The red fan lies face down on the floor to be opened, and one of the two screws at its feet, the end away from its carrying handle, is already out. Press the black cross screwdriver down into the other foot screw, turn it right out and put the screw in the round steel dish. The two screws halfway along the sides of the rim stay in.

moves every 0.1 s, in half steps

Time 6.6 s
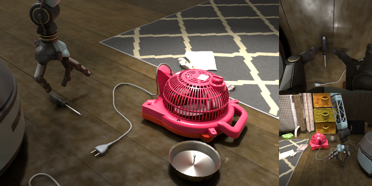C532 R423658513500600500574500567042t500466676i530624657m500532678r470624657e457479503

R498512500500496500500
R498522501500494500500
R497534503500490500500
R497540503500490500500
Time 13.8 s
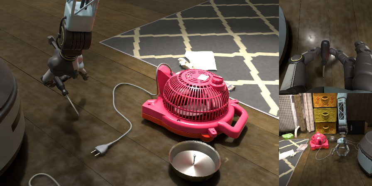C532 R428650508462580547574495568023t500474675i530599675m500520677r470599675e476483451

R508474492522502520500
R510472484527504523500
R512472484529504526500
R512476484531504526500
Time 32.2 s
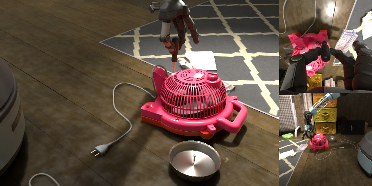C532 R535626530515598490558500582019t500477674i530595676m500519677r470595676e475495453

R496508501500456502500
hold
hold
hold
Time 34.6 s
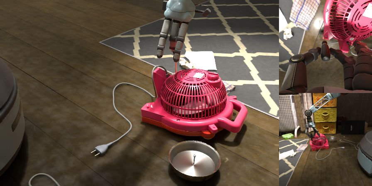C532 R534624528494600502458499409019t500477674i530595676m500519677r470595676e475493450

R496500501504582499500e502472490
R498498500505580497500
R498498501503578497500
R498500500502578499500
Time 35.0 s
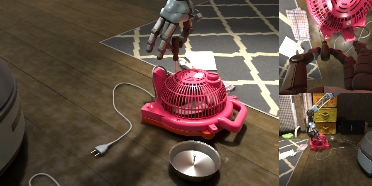C532 R534624528498600507419502442019t500476675i530594676m500518677r470594676e476487449

R497498503504578499500
R497498503505576497500
R500498502503576497500
R499500504502576499500e493462537
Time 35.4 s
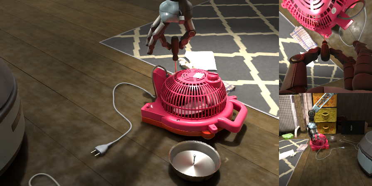C532 R533624528505599509400505501019t500476675i530594676m500518677r470594676e475480452

R499500504504576499500
R501498504505576497500
R500498502503576497500
R501498504502578499500
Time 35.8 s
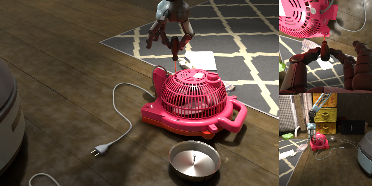C532 R534624529512599508416506554019t500476675i530594676m500518677r470594676e473472461

R501498504502580499500
R503498503502582499500
R503496505505584497500
R503500503505588497500
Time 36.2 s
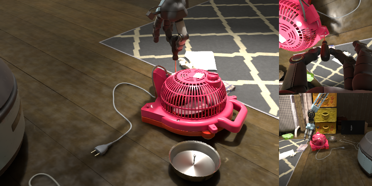C532 R534624530516599502462504592019t500476675i530594676m500518677r470594676e470468473

R503500503503590497500e474494574
R505498503503594497500
R503496503503584497500
R502498500502550499500
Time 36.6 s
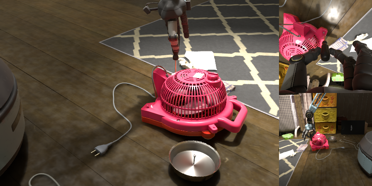C532 R535624530517598495519502598019t500476675i530594676m500518677r470594676e465467486

hold
hold
hold
R488502499
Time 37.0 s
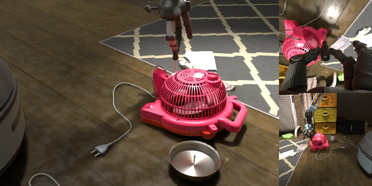C532 R535624530516598493533501594019t500476675i530594676m500518677r470594676e464468487

R478506497500500498500
R482504498
R492502500
R498502500
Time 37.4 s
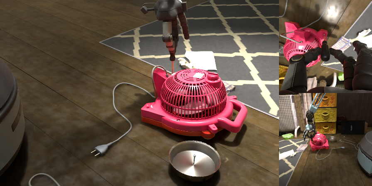C532 R532625530517598494533500594019t500476675i530594676m500518677r470594676e463466489

R500506500
R502512500
R500516500500494502500
R499512498498460501500
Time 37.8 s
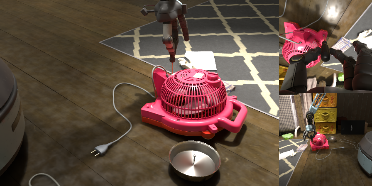C532 R532626530517598494533501595019t500476675i530594676m500518677r470594676e464468488

R495510495496424501500
R493508494495408503500
R495508495495408503500
R497508495495412503500
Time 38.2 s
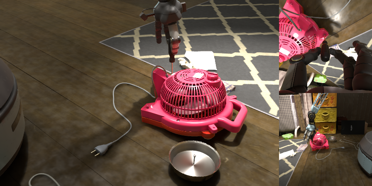C532 R532626529517598500474504596019t500476675i530594676m500518677r470594676e468467478

R497508495497416503500
R498510493497418503500
R498508493497420503500
R498508493495422503500
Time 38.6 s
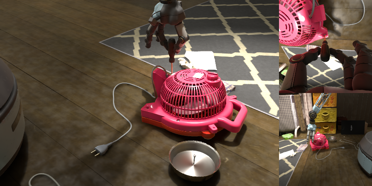C532 R531626529513599507424505565019t500476675i530594676m500518677r470594676e473472463

R501508494497424503500
R501508496497422503500
R501508494497422503500
R499510496498424501500
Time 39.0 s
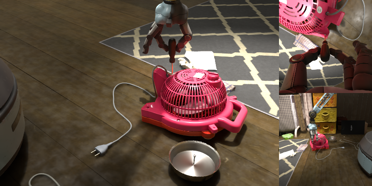C532 R531626528506599510401505515019t500476675i530594676m500518677r470594676e475479452

R501510494498424501500
R501508496495422503500
R503510495495422503500
R501510496495422503500
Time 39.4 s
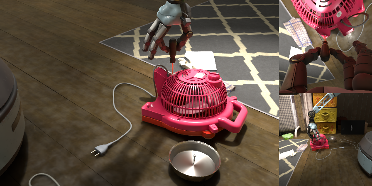C532 R531626528499600509408503462019t500476675i530594676m500518677r470594676e476487447

R501510496498422501500
R502510499498422501500
R503510497495420503500
R502508499495418503500
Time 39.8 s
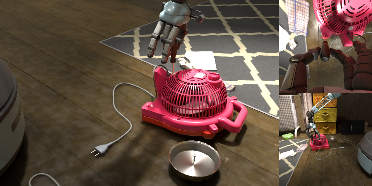C532 R532626527494600504443500418019t500476675i530594676m500518677r470594676e476494447

R502510499495416503500
R502510500496414501500
R502508500496412501500e497514530
R501508502495412503500
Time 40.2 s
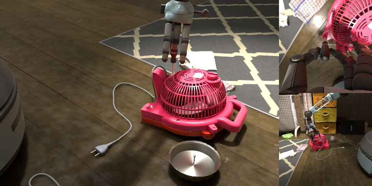C532 R533626527492600497500497400019t500476675i530594676m500518677r470594676e475497452

R501510502495410503500
R501510502495408503500
R501508504495406503500
R501510504493406502500
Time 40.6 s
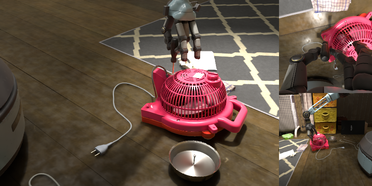C532 R533626528494599490561495421019t500476675i530594676m500518677r470594676e474499456

R499510504494404501500
R497510503496402501500
R498508501495400503500
R499508504495398503500
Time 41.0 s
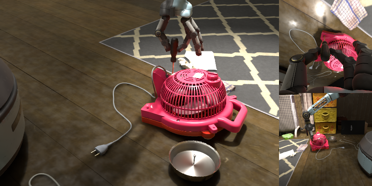C532 R534626528502599485597495478019t500476675i530594676m500518677r470594676e474498457

R497510505495396503500
R496510501493396502500
R494510501493398502500
R494510501495400503500
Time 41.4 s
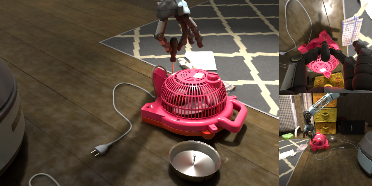C532 R533626529511598486587497550019t500476675i530594676m500518677r470594676e475496455

R496510501497402503500
R496510499495408503500
R496510499498438501500
R497510497500474500500
